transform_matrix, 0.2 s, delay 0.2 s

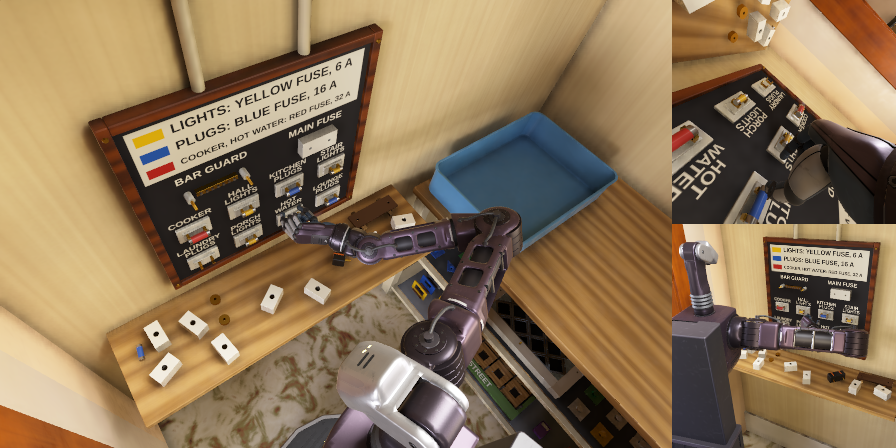R 496 -283 1069, 96 -29 -3, 29 96 1, 19, tips 13 17 104, 13 61 105, 6 37 62, -9 34 55, -18 33 50. Base. Camera 96 136 1906, 31 -46 -83, -76 -65 8
matrix: -0.027 0.293 0.956 0.496 0.024 0.956 -0.292 -0.283 -0.999 0.015 -0.033 1.069; gripper: 0.019; thumb: 0.013 0.017 0.104; index: 0.013 0.061 0.105; middle: 0.006 0.037 0.062; ring: -0.009 0.034 0.055; little: -0.018 0.033 0.050
base: 0.000 0.000 0.000

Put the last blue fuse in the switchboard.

matrix: -0.152 0.372 0.916 0.523 0.098 0.928 -0.361 -0.183 -0.984 0.034 -0.177 1.016; gripper: 0.000; thumb: 0.015 0.041 0.098; index: 0.016 0.036 0.098; middle: 0.006 0.037 0.060; ring: -0.008 0.034 0.053; little: -0.018 0.034 0.048
